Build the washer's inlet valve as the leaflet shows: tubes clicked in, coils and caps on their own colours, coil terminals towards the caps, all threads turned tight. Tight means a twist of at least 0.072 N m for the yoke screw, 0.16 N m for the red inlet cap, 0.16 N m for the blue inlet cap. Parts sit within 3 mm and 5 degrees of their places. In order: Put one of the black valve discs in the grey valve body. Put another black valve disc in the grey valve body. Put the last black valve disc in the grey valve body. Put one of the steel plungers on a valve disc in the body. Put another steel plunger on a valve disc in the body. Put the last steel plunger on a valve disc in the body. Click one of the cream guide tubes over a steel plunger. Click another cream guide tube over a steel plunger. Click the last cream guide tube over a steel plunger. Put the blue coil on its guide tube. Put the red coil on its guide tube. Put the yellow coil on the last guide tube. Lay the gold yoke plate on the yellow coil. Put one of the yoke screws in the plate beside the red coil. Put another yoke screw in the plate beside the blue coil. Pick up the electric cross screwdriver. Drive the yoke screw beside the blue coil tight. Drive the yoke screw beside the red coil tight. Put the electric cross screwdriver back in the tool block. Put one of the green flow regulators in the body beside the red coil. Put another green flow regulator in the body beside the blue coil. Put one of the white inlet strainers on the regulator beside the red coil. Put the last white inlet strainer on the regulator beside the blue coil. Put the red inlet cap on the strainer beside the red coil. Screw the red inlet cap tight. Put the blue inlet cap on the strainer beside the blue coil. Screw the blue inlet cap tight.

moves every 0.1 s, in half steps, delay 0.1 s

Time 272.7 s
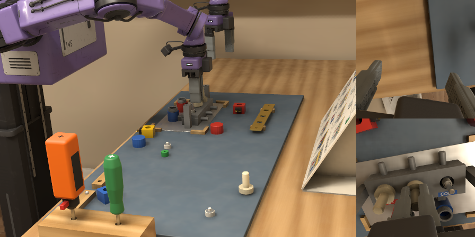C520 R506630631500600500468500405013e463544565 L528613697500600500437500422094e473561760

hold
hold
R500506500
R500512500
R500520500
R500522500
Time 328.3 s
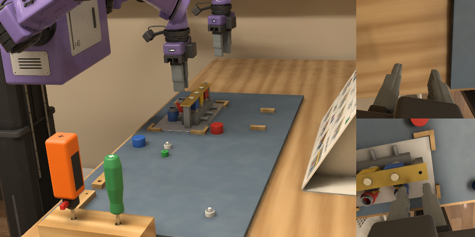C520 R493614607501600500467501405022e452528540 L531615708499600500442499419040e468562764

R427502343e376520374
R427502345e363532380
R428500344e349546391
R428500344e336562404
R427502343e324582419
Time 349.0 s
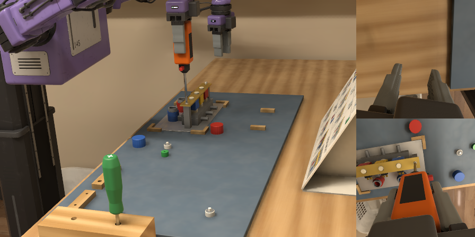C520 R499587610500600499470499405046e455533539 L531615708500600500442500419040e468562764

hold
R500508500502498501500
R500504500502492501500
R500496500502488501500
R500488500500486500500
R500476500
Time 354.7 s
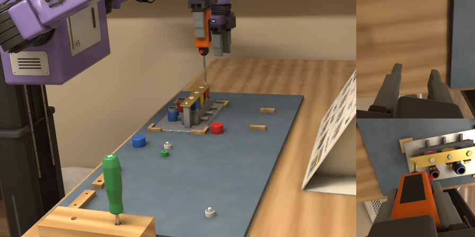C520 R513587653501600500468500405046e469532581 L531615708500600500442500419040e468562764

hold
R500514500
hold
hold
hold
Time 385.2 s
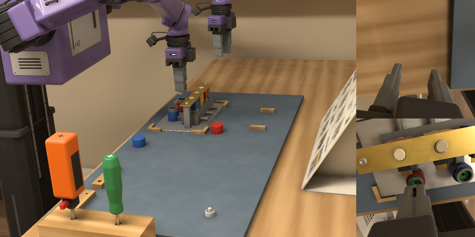C520 R495625645500600500467500406005e470535573 L531615707500600500442499419040e468562764

hold
hold
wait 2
R500504500
R500510500
R500518500
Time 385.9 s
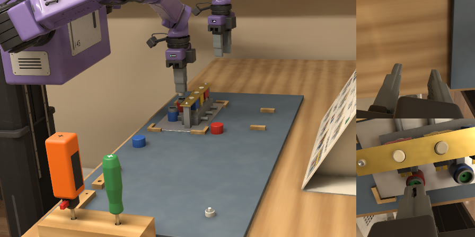C520 R495626645500600500467500406005e470536573 L531615708500600500442499419040e468562764

R500520500
R500520500
R498518499
hold
R500508500
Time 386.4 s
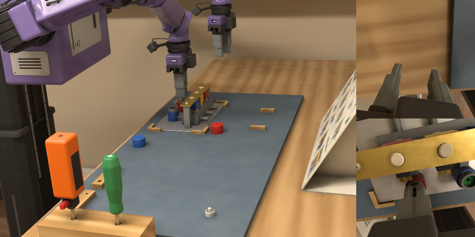C520 R495630645500600500467500405005e470537574 L531615708500600500442499419040e468562764

R500502500
hold
hold
R500500500500500500511
hold
hold
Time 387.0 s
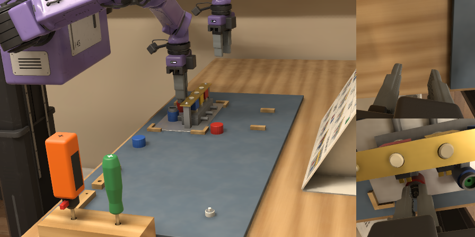C520 R495630645500600500467500406016e471538574 L531615708500600500442499419040e468562764

hold
R500496500
R500480500
R499460497e493482489
R501436487e486470477
R500424469e481464459
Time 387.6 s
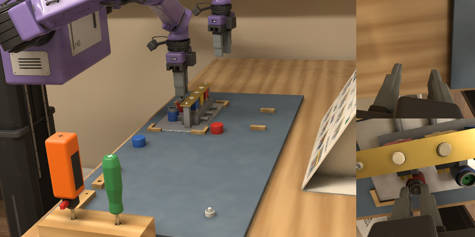C520 R495626645500600500467500406016e470535573 L531615708500600500442499419040e468562764

R504428434e473462434
R507444396500500500508e465468405
R509466362e457480381
R510484338e447494367
R509496328e438506366
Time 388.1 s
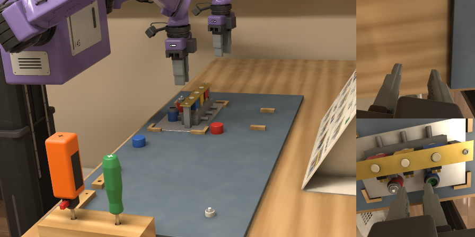C520 R497615625501600501467501405024e462529554 L531615708500600500442499419040e468562764

R510500324e430514371
R510502324e422516380
R510502324e416526386
R511502322e411528397
R511502322e409534407
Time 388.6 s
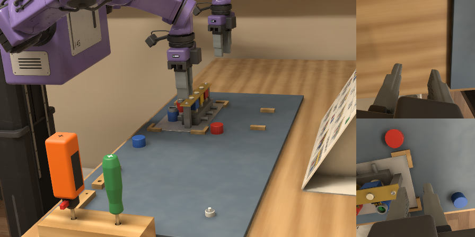C520 R498615591501600501467501405024e446533530 L531615708500600500442499419040e468562764

R511502322e411534420
R511502322e413538431
R511502322e418534443
R511504322e426536453
R511502322e434534463
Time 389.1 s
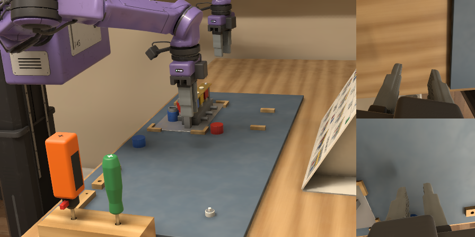C520 R500615556500600501467501405024e429540516 L531615708499600500442499419040e468562764

R511502322e447532471
R509502321e453528477
R509504321e467526484
R509504321e480520490
R510506324e496518495
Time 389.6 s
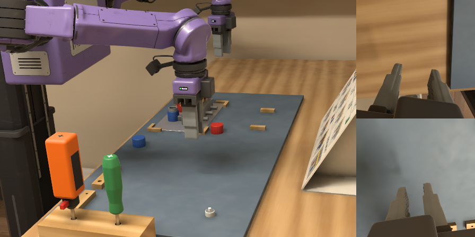C520 R502615522500600501467501405024e420546511 L531615708500600500442499419040e468562764

R510518331e508522498
R507536346
R506562378
R505580413
R503576450
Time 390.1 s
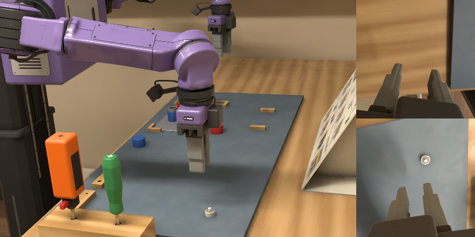C520 R503621495500600502467501406024e422549511 L531615707500600500442500419040e468562764

R502562475
R500536488
hold
hold
R500502500
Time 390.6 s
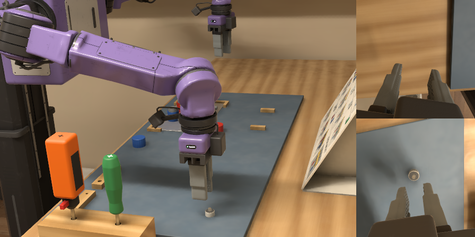C520 R504630490500600501467501405024e426553512 L531615708500600500442499419040e468562764

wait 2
R506508499
R511518498
R517532496
R518542495
R512540496497500501500
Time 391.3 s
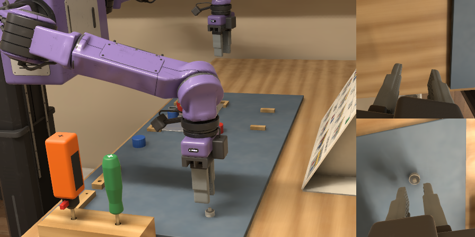C520 R505633490500600501467501406024e429555513 L531615708500600500442499419040e468562764

R507532497
hold
R500508500500500500476
hold
hold
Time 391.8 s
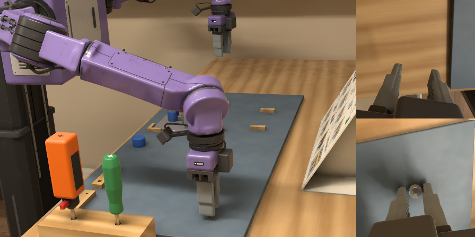C520 R506638490500600500467499406005e431556514 L531615708500600500442499419040e468562764

hold
R500496500
R500482500
R499458502e484490495
R499420513
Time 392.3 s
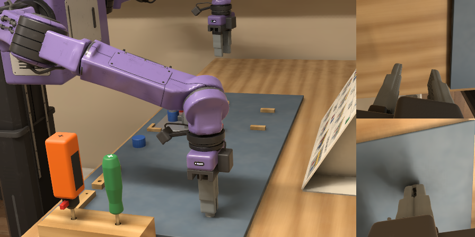C520 R507637490500600500467500405005e430555514 L531615707500600500442499419040e468562764

R496390528
R493384560
R487398591500500500500
R480434625e460468492
R477464649e467480493
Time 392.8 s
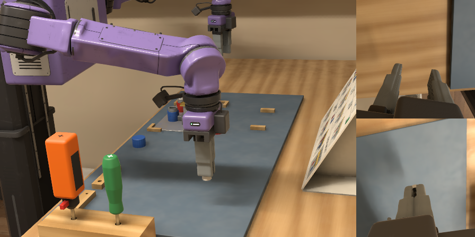C520 R506618499501600499467499406005e423547512 L531615708499600500442499419040e469562764

R475486664e481486497
R475496671e494486501
R477500672e510482506
R475500674e523478512
R475500674e536474518
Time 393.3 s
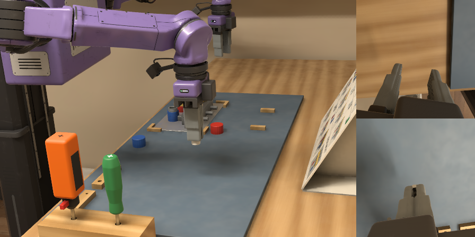C520 R502615528500600499467499406005e421545512 L531615707499600500442499419040e469562764

R474502673e546470524
R474502673e558468532
R474502673e569462544
R473500674e576462552
R473500674e583462564
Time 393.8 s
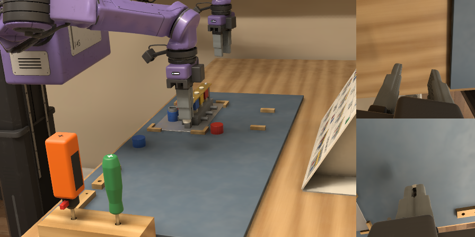C520 R497615565500600499467499406005e433537519 L531615707500600500442500419040e469562764

R473500674e588464574
R474502673e591466588
R474502673e589468599
R474504673e587474609
R474508668e581482615
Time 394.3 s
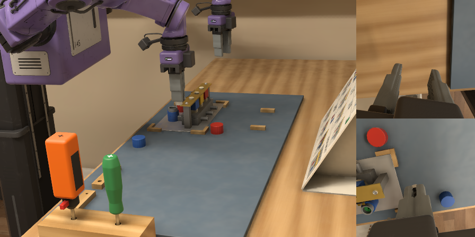C520 R493615598500600499467499406005e451530536 L531615708500600500442500419040e469562764

R476518658e574492615
R479536626
R486552590
R491556551
R495550523
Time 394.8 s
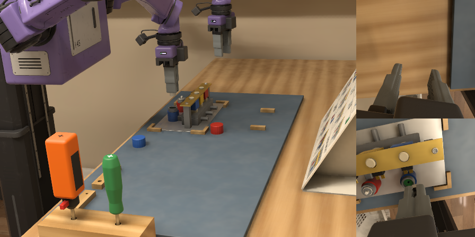C520 R489621625500600499467499406005e463531555 L531615708500600500442499419040e469562764

R497532508
hold
hold
hold
hold
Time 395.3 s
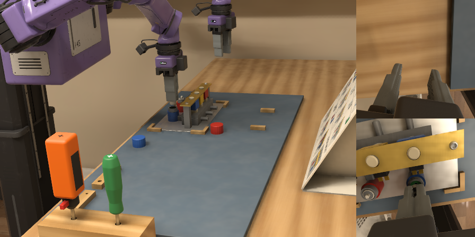C520 R489626627500600500467500406005e464532556 L531615708500600500442499419040e468562764

R497506501
R497512501e506512499
R497518501
R499520502
R500518500
R500518500
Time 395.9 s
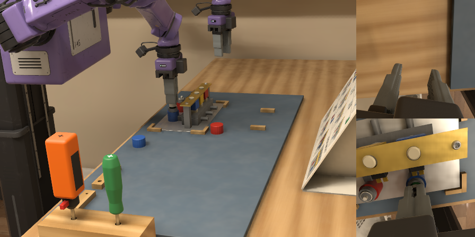C520 R489629627500600500467500406005e466534557 L531615708500600500442499419040e468562764

hold
hold
R500502500
hold
hold
R500500500502500501511
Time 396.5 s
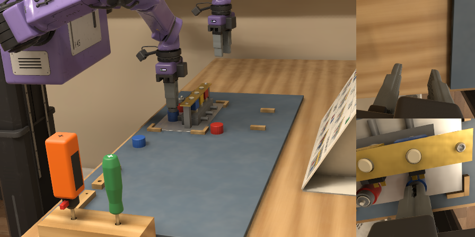C520 R489631627500600500467500406005e466535557 L531615708500600500442499419040e468562764

hold
hold
R500500500500500500500
R500490500 L499500490501500498514
R500472500 L495500473
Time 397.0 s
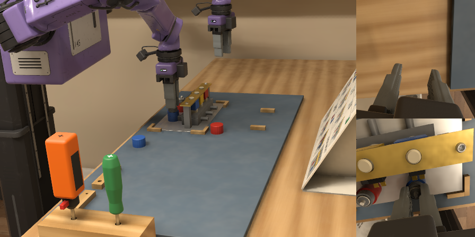C520 R489631627500600500467500406016e466535557 L531615708500600500442499419040e469562764

R499448494e482472487 L492498438
R498428485e474466474 L486498399e556522467
R494426456e461466449 L482496363500498500500e578528448
R494436420e447472424 L479498342e593530431
R491456383500500500519e432484398 L477498334e598524415
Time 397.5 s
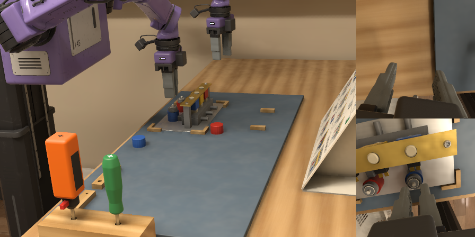C520 R488620624500600500467500406016e460529550 L529615692500600500442500419054e480566756

R489476353e417500381 L476498331e599520404
R487490338e403514373 L476496331e594514392
R484498331e391526377 L475498330e589510381
R482500330e381534385 L475498330498498499500e581504371
R483502328e375542398 L475498330e573502362
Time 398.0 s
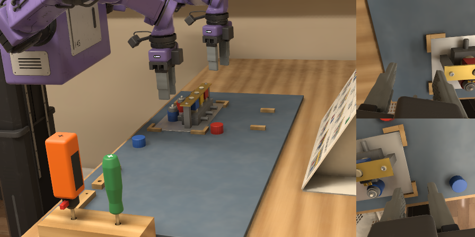C520 R486615595501600501467501406035e440532526 L524615658500600501442501418054e498568734

R483502328e370550411 L476496331e560498356
R484502327e370556425 L476498331e550496349
R483502328e372562440 L478498332498498499500e534496344
R483502328e378566454 L478500332e521496343
R485502329e388566467 L478504344e507500351
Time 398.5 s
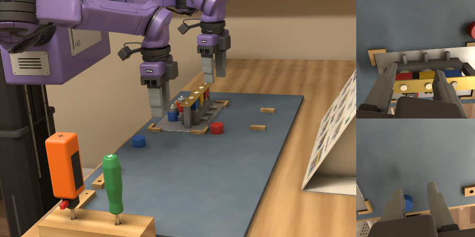C520 R483615561501600501467501406035e414543511 L519614625500600501444501417054e507568704

R485502329e401564477 L480512362e497504366
R485502339 L485520393e490508399
R485502358 L492528431e489516434
R489502387 L496526465
R490502418
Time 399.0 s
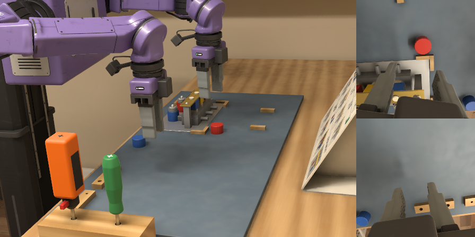C520 R479615530501600501467501406035e397554508 L515617601500600501444501417054e506569684

R494502449
L502502501
hold
R500500496
hold
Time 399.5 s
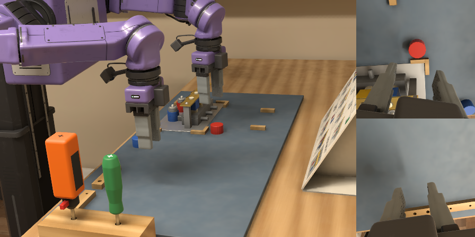C520 R478615521500600500467500406035e396555508 L515619601500600500444500417054e506570684

hold
L506516499
L510534495
L516560489e491536485
L521576485e488544478
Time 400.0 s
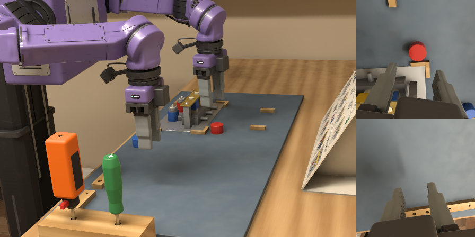C520 R478615521500600500467500406035e396555508 L516622600500600500444500417054e506571684

L521582485e485548479
L519578488e487542480
L511564493500500500500e489534488
L507550497e492526495
L503530499
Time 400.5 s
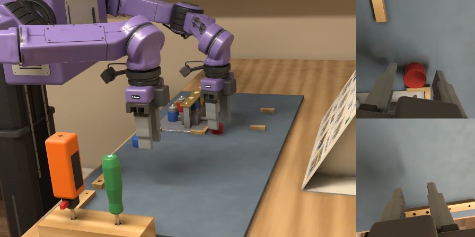C520 R479615521500600500467500406035e396555508 L519638598500600501444500417054e503580680

L500514500498500499460
L500504500498500499460
L500500500500500500464
hold
L500496500
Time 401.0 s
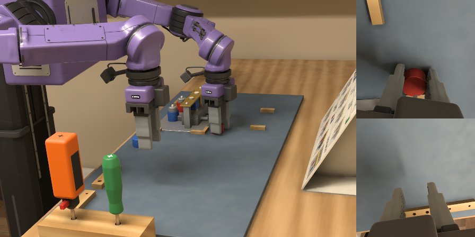C520 R479615521500600500467500406035e396555508 L520639598500600500444500417033e502581680

L500482500
L499462502
L495426508e512464515
L488396519500504500500e516452527
L479386537500524500500e519450545
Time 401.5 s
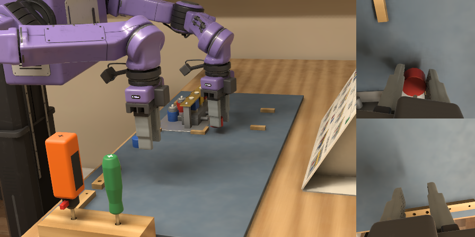C520 R479615521500600500467500406035e396555508 L519630598500600500444500417033e504576681

L468398555500548500500e519458557
L455426578502578501500e515480578
L446452596502600501500e508502595
L437476611502616501500e500520604
L431490620502622501500e492530613
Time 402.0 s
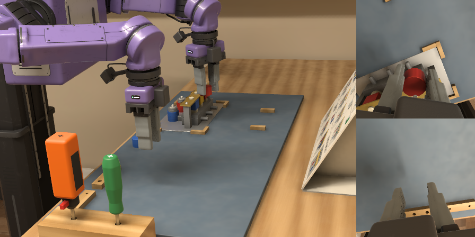C520 R479615521500600500467500406035e396555508 L511615613501600499411500454033e507573697

L429498623503624502500e483536612
L430504622503622502500e476538610
L437510611504618500500e470540597
L446520596503608499500e464542586
L456536577502578501500e463544569
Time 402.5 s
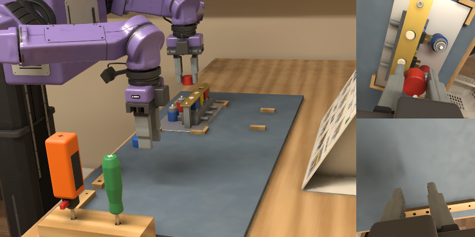C520 R479615521500600500467500406035e396555508 L499616634500600499404501527033e504579714

L466550557502544501500e465544556
L479552534e471540534
R500500500 L489544517
L496528507
hold
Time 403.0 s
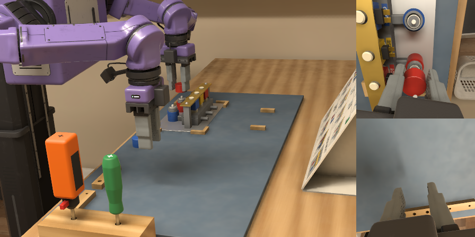C520 R479615521500600500467500406035e396555508 L494625643500600500414500551033e497588725

hold
hold
hold
L500506500
L503512499
L502518501
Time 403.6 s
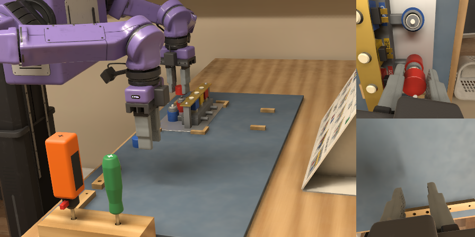C520 R479615521500600500467500406035e396555508 L494626643500600500414500551033e497588726

L500520500
L500522500
L500520500
L500514500
hold
